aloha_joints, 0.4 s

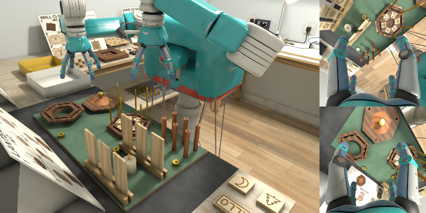R joints 81 41 -44 97 89 -115 -19, 458 -150 209, 0 0 -100, 0 100 0, 126, tips 0 -73 123, 72 0 123, 0 72 123, -72 0 123. L joints 94 50 -50 107 -72 111 -8, 390 151 278, 0 0 -100, 0 -100 0, 126, tips 0 73 123, 73 0 123, 0 -73 123, -73 0 123. Torso joints 380. Base. Camera 859 636 524, -63 -61 -48, -70 71 2
[1.635, 0.877, -0.874, 1.874, -1.253, 1.938, -0.136, 1.00, 0.000, 0.073, 0.123, 0.073, 0.000, 0.123, 0.000, -0.073, 0.123, -0.073, 0.000, 0.123, 1.406, 0.709, -0.774, 1.696, 1.551, -2.010, -0.336, 1.00, 0.000, -0.073, 0.123, 0.072, 0.000, 0.123, 0.000, 0.072, 0.123, -0.072, 0.000, 0.123, 0.380, 0.000, 0.000, 0.000]

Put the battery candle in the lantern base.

[1.632, 0.882, -0.871, 1.878, -1.252, 1.936, -0.139, 1.00, 0.000, 0.073, 0.123, 0.073, 0.000, 0.123, 0.000, -0.073, 0.123, -0.073, 0.000, 0.123, 1.410, 0.705, -0.777, 1.692, 1.551, -2.013, -0.333, 1.00, 0.000, -0.073, 0.123, 0.072, 0.000, 0.123, 0.000, 0.072, 0.123, -0.072, 0.000, 0.123, 0.380, 0.002, 0.003, -0.042]
